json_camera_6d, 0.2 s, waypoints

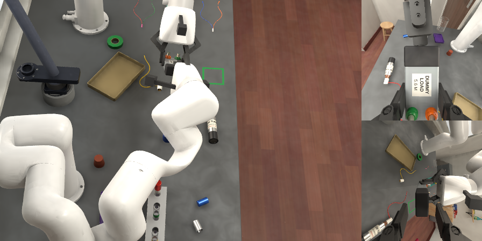R -7 -125 1545, -22 -35 91, 16 -93 -32, 52. L -21 -178 1646, -13 99 7, -98 -11 -16, 53. Camera 2207, 6 -59 -81
{"right": {"position": [-0.007, -0.125, 1.545], "rotation": [-0.962, -0.073, -0.262, 0.158, -0.934, -0.320], "gripper": 0.052}, "left": {"position": [-0.021, -0.178, 1.646], "rotation": [0.150, 0.086, -0.985, -0.981, -0.114, -0.160], "gripper": 0.053}}

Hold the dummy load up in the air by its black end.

{"right": {"position": [-0.009, -0.131, 1.559], "rotation": [-0.962, -0.074, -0.262, 0.158, -0.934, -0.319], "gripper": 0.052}, "left": {"position": [-0.022, -0.178, 1.646], "rotation": [0.150, 0.085, -0.985, -0.981, -0.114, -0.159], "gripper": 0.044}}
